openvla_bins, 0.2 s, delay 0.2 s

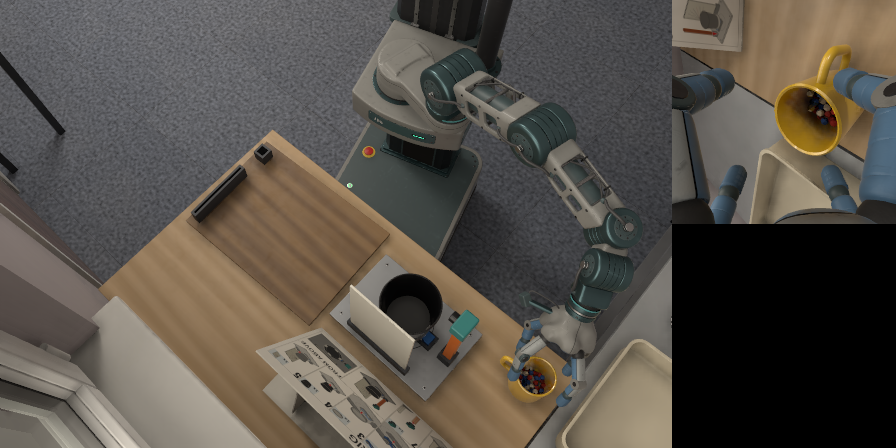R 414 296 1240, -27 82 51, 91 4 41, 120, tips 0 -69 157, 69 0 158, 0 70 158, -69 0 157. Base. Camera 1405, -5 -41 -91

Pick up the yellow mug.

129 135 145 130 127 129 191 128 128 128 128 128 128 128 128 128 128 128 128 128 128 128
